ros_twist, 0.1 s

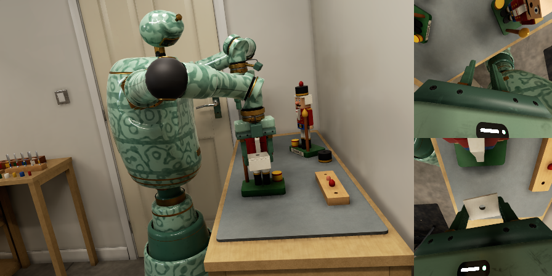R 393 -274 961, 0 0 -100, 99 17 0, 61. L 350 1 1087, 0 0 -100, -72 -70 0, 33. Base. Camera 434 -1159 1255, -20 95 -23, 97 17 -15

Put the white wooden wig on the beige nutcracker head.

right_twist: {linear: {x: 0.073, y: 0.038, z: 0.241}, angular: {x: 0.02, y: 0.01, z: -0.29}}
right_gripper: {position: 0.051}
left_twist: {linear: {x: 0.000, y: 0.000, z: 0.000}, angular: {x: 0.00, y: 0.00, z: 0.00}}
left_gripper: {position: 0.033}
cmd_vel: {linear: {x: 0.000, y: 0.000}, angular: {z: 0.00}}
